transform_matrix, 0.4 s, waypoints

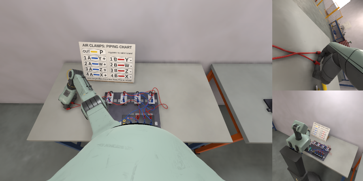R 534 488 0, 16 28 -95, -87 50 0, 3, tips 22 39 128, 25 70 130, 8 52 89, -13 48 79. Base. Head 0 56. Camera 101 0 811, 56 0 -83, 0 -100 0
matrix: -0.468 -0.869 0.161 0.534 -0.823 0.495 0.279 0.488 -0.322 -0.002 -0.947 0.000; gripper: 0.003; thumb: 0.022 0.039 0.128; index: 0.025 0.070 0.130; middle: 0.008 0.052 0.089; ring: -0.013 0.048 0.079
base: 0.000 0.000 0.000
head: 0.001 0.977

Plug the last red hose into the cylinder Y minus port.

matrix: -0.470 -0.869 0.153 0.535 -0.826 0.495 0.269 0.488 -0.310 0.000 -0.951 0.001; gripper: 0.000; thumb: 0.023 0.049 0.124; index: 0.026 0.061 0.125; middle: 0.008 0.052 0.082; ring: -0.013 0.048 0.074
head: -0.002 0.977
